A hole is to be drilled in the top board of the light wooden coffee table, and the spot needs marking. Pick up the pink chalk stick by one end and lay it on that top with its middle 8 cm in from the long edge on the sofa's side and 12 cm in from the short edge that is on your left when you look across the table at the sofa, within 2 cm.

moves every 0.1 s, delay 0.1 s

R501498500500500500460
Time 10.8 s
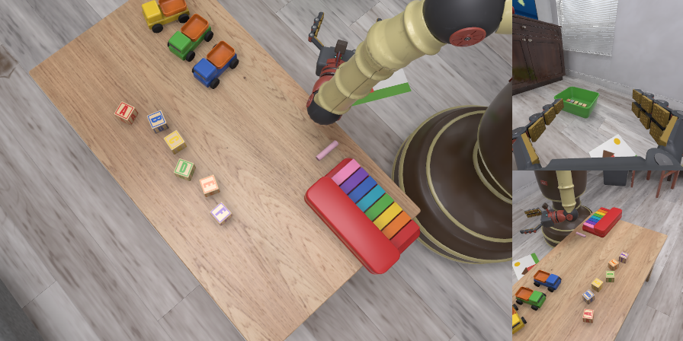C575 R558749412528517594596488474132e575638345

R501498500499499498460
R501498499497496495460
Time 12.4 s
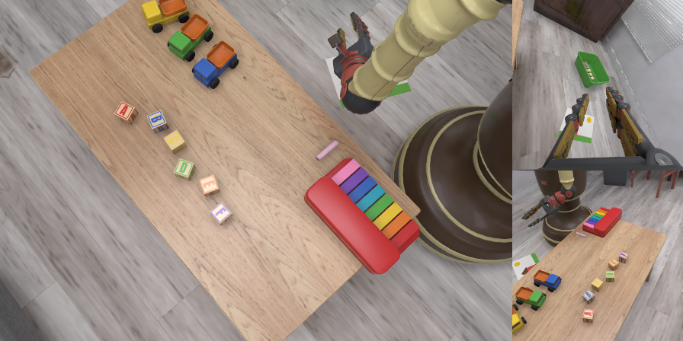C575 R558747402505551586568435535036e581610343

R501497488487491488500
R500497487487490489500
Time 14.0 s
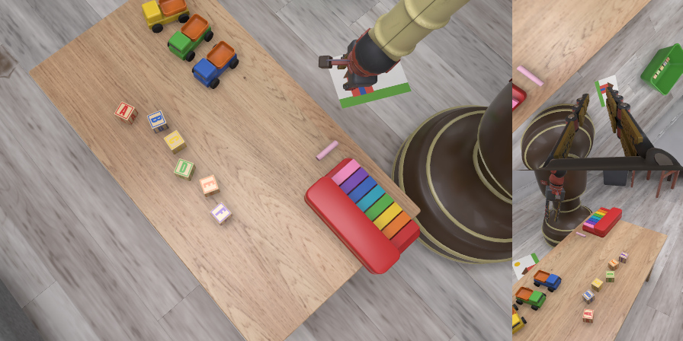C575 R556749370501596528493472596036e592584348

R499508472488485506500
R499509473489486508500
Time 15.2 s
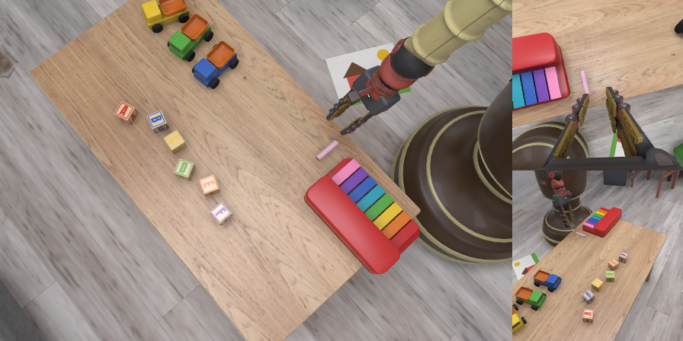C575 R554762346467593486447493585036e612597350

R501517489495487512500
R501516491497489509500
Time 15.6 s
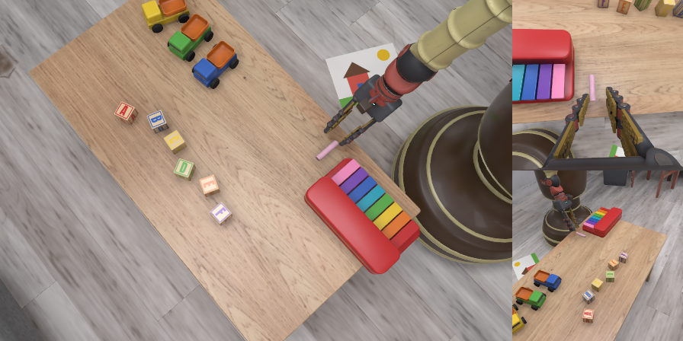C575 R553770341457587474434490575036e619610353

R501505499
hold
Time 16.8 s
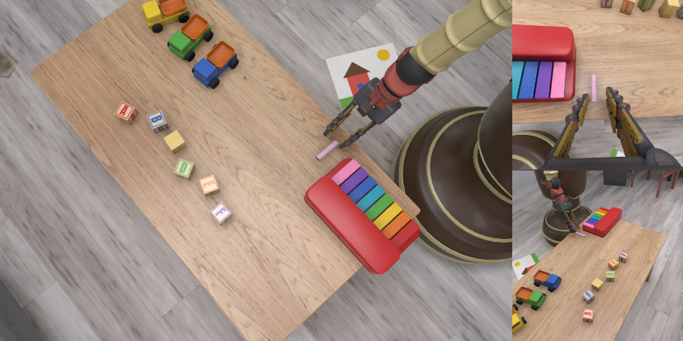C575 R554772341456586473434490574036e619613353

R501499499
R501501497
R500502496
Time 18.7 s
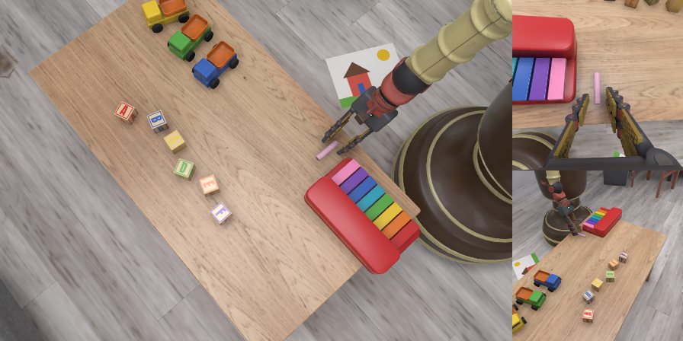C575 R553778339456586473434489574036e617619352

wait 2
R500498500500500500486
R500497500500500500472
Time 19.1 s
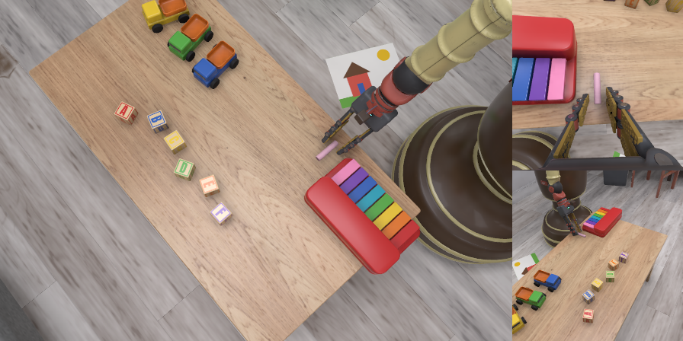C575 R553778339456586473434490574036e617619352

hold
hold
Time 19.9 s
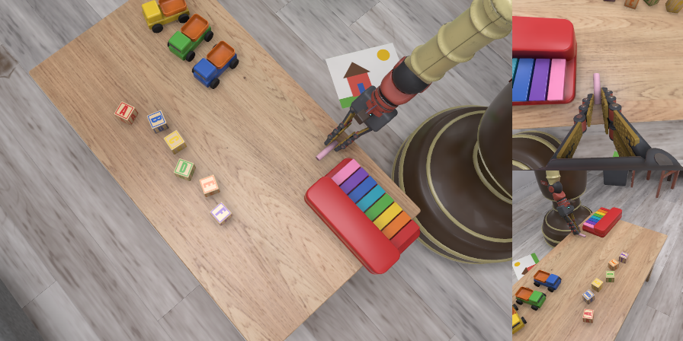C575 R553778339456586473434490574015e616619352

R501494499
R501489500
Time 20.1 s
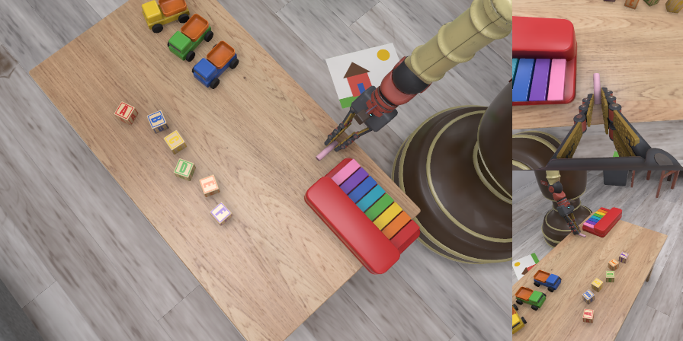C575 R553777338456586473434490574015e616619352

R500481500
R500477499
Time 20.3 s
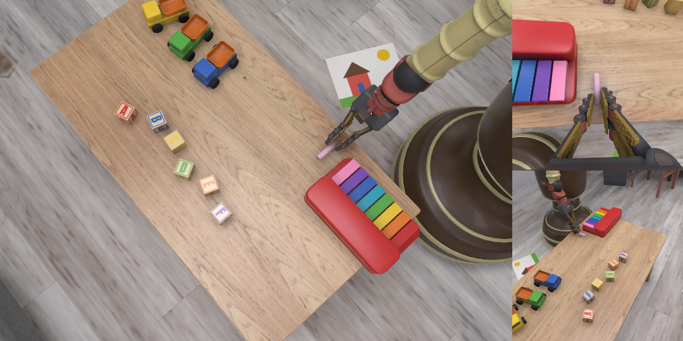C575 R553775339456586473434490574015e617617352

R499476496
R499480495
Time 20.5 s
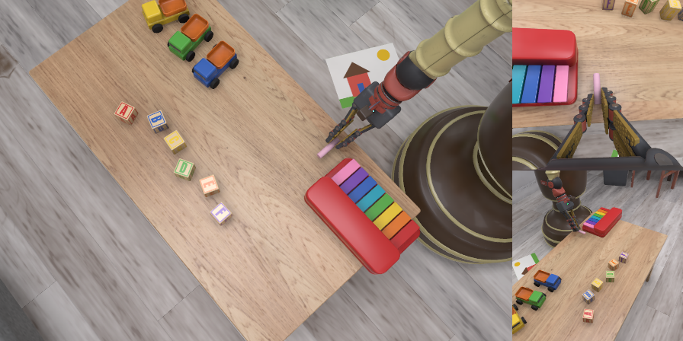C575 R553770338456586473434489574015e618613351

R498487496
hold
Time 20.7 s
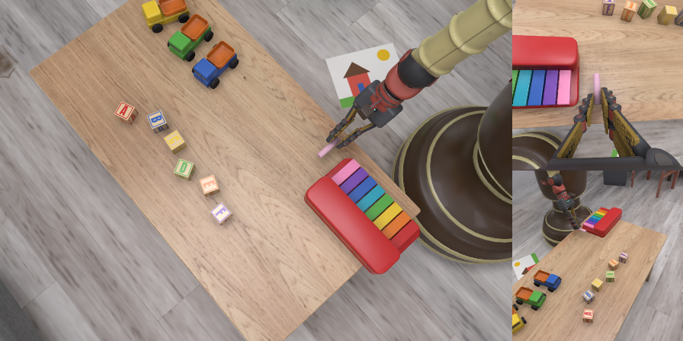C575 R553767337456586473434489574015e619609351

hold
R501498500
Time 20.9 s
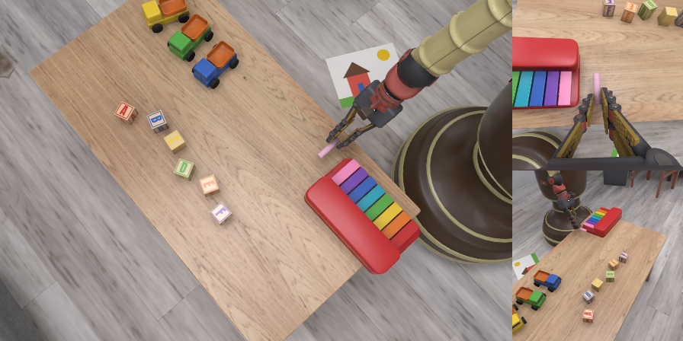C575 R553766337457586473434490574015e619608350

R499497500500500501500
R491498500
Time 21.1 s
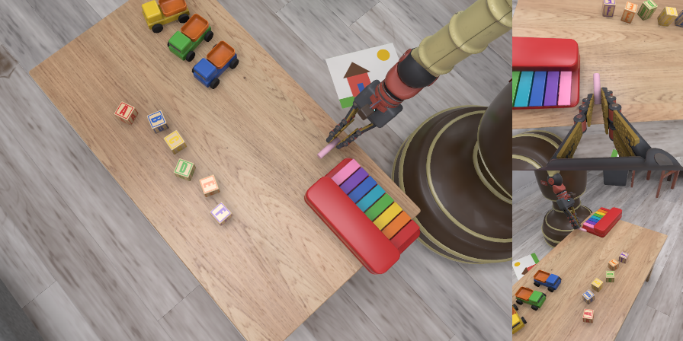C575 R552766337456586473434490574015e619608350

R479498499500501500500
R465498493500502500500
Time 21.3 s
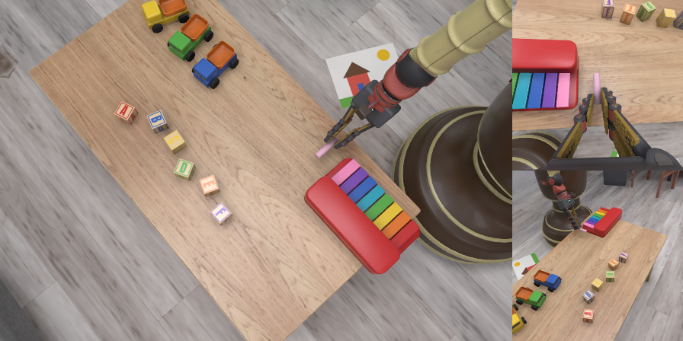C575 R550766337456586473434489574015e618609350

R456497486500502500500
R453497477500502501500
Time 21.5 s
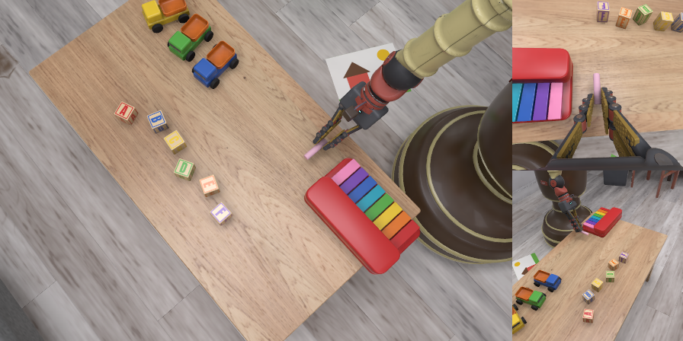C575 R542766335456586474435490575015e614610349

R454495469500502501500
R460495460500503501500
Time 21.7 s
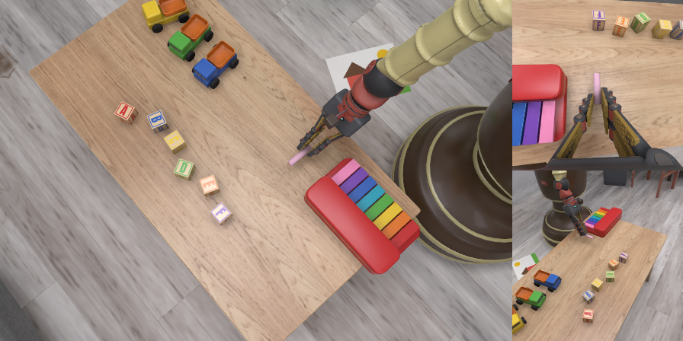C575 R532766330456586474436490576015e609611346

R466495454500503501500
R474496450500503501500
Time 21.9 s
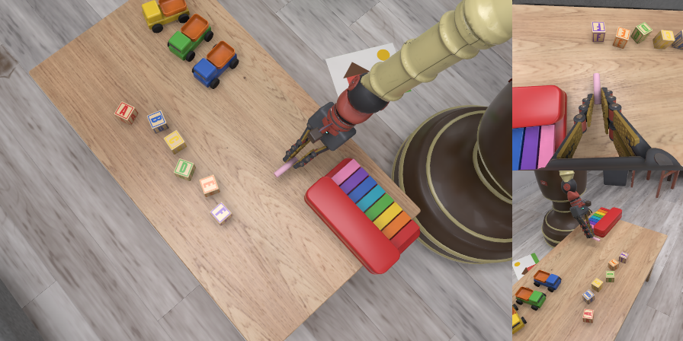C575 R523766321455586475438490578015e604613341

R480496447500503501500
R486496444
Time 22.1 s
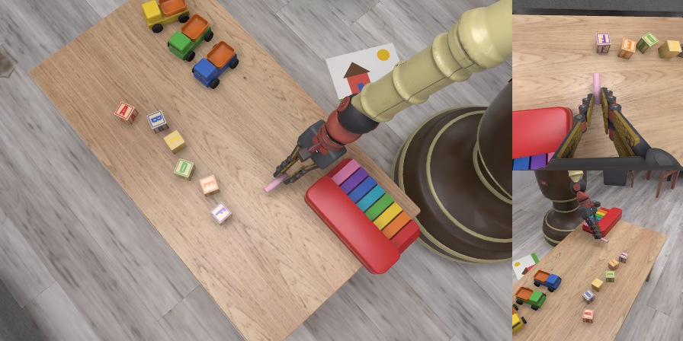C575 R518766311454586477439489579015e602614334

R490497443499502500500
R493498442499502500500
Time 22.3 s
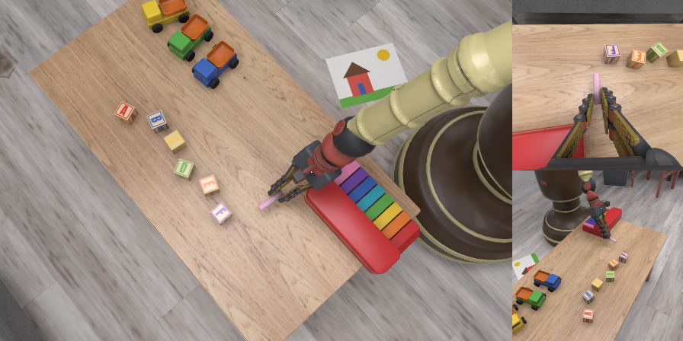C575 R515765299454586477440489580015e602616327

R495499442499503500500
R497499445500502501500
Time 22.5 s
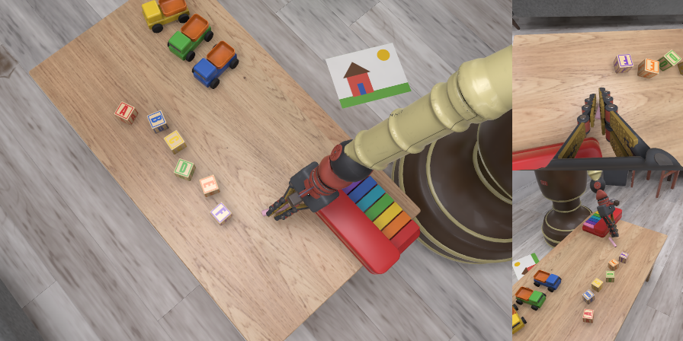C575 R514766287454586478442490581006e601617320

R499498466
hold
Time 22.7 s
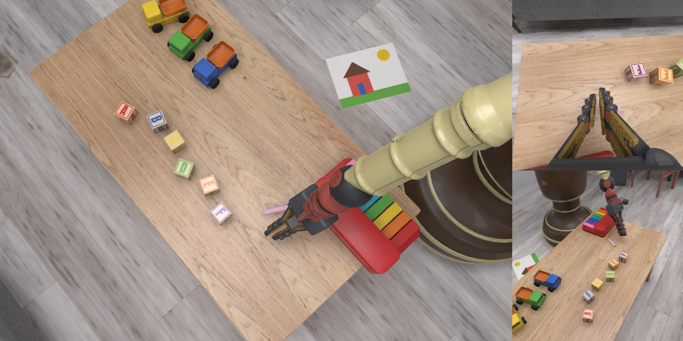C575 R513766276453586479443489582006e602620313

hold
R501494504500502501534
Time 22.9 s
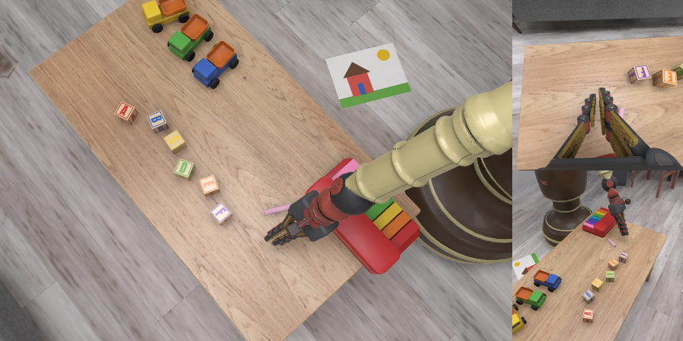C575 R513766275453586479443489582006e603620311

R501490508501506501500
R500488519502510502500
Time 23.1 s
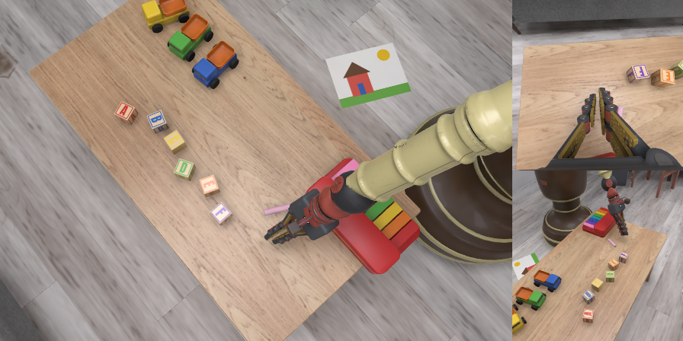C575 R513765276452586480445489583006e604620311

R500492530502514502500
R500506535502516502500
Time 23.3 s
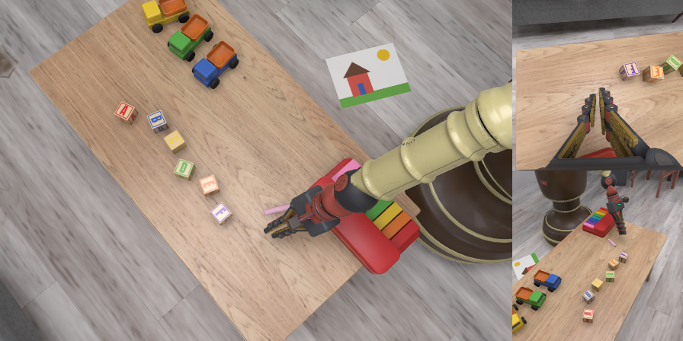C575 R513763281450585485452487587007e608621313

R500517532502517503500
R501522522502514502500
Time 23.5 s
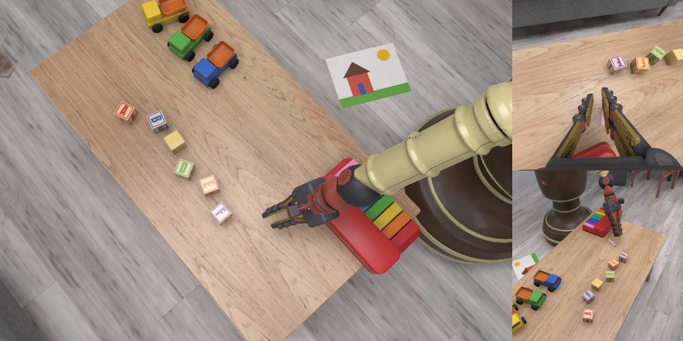C575 R512765288448585492463485592022e613625316

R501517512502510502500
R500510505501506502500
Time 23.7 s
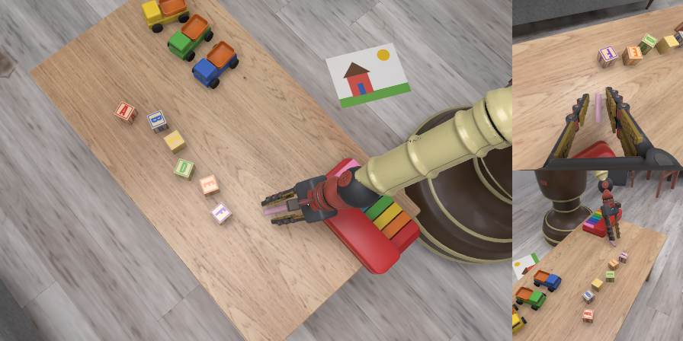C575 R512769292446584498471484594039e617633317

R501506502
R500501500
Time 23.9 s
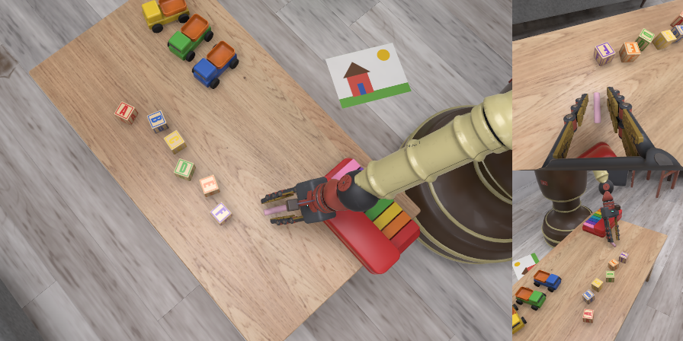C575 R512772293445584500475483595040e619638317

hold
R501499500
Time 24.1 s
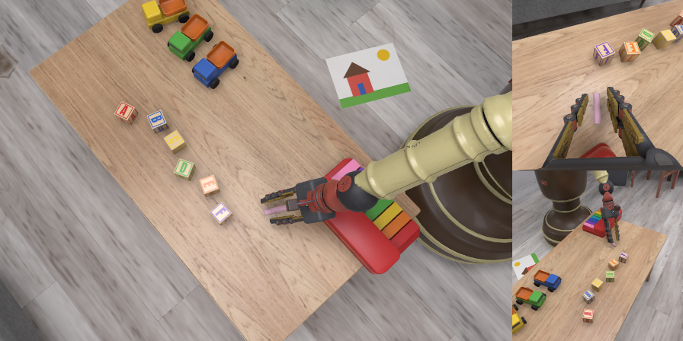C575 R512772293445584500475483595040e619639317

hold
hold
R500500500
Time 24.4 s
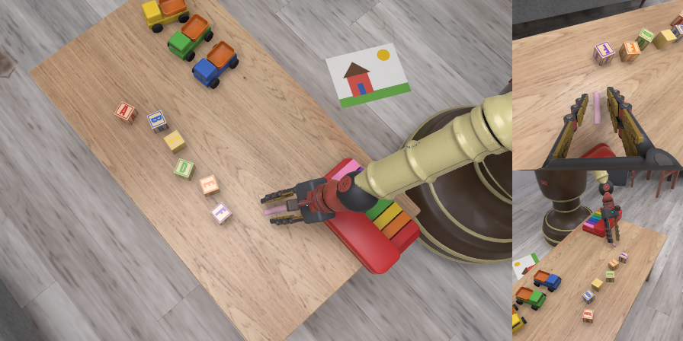C575 R512772293445584500475483595040e619639317

R500502500
R500503499
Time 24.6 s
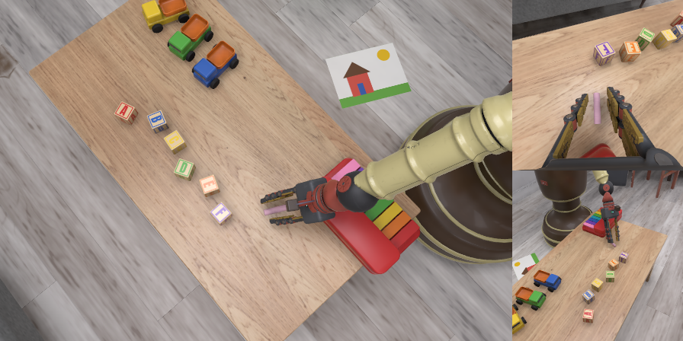C575 R512773293445584500475483595040e619639317

R499502499
R499502499
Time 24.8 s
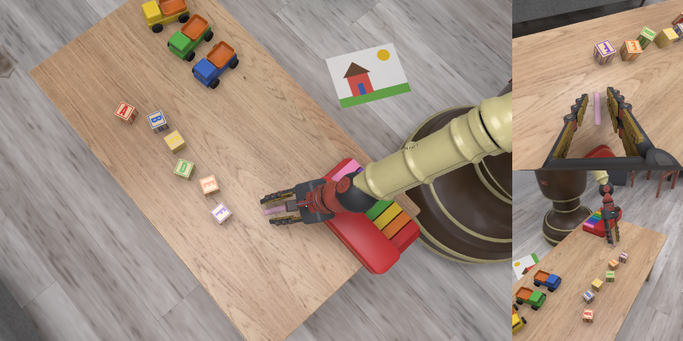C575 R512774293445584500475483595040e619640317

R500503500
R500504500
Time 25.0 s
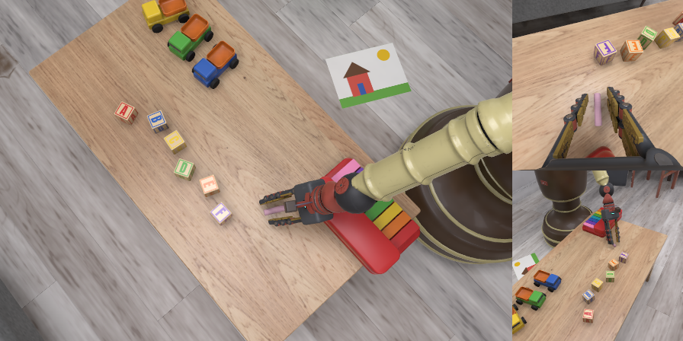C575 R511775292445584501475483595040e618641317

R500503500
R501503500
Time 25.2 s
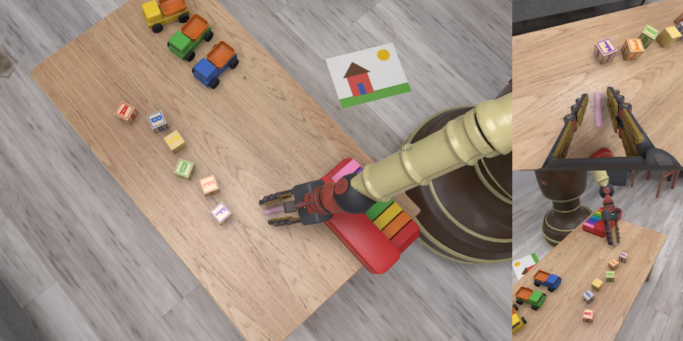C575 R511776292445584500475483595040e618642317

R501503500
R501503500
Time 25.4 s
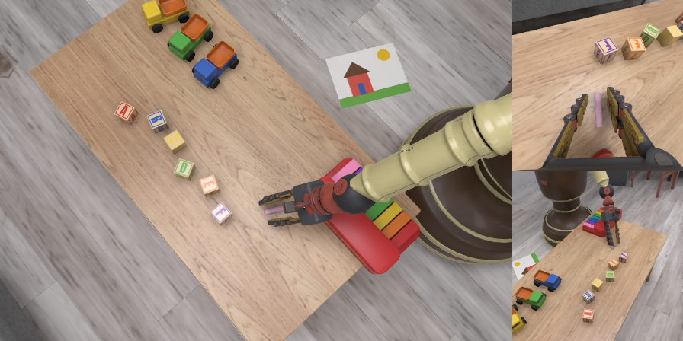C575 R511777292445584500475483595040e618643317

R501503500
R502503500
